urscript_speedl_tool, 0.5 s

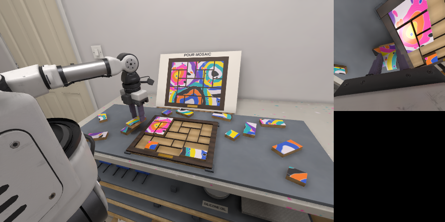R -151 317 560, -1 100 -1, 79 0 -62, 37. Base. Camera 389, -4 47 88, 100 9 0

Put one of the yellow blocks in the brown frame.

speedl(in_tool([-0.094, 0.148, 0.020, -0.01, 0.00, -0.56]), a=5)
rq_move(191)
set_base([0.000, 0.000, 0.000])
